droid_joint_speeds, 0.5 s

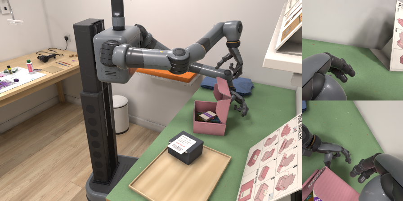R joints 85 20 -54 69 70 -103 56, 611 45 301, -47 -9 -88, 88 4 -47, 82, tips 17 -3 123, 28 96 125, 6 96 124, -13 40 66. L joints 47 23 -28 48 99 -52 -7, 698 64 56, -24 -78 -58, -95 30 0, 83, tips 17 3 123, 28 -96 125, 6 -97 124, -13 -40 67. Torso joints 676. Base. Camera 461 -1123 741, -18 86 -49, 98 21 1

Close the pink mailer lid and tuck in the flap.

[-0.20, -0.03, -0.08, 0.07, -0.10, 0.12, 0.04, 0.15, 0.000, 0.000, 0.000, 0.000, 0.000, 0.000, 0.000, 0.000, 0.000, 0.000, 0.000, 0.000, -0.04, 0.00, -0.01, 0.08, -0.01, 0.02, 0.02, 0.13, 0.000, 0.000, 0.000, 0.000, 0.000, 0.000, 0.000, 0.000, 0.000, 0.000, 0.000, 0.000, 0.000, 0.000, 0.000, 0.000]
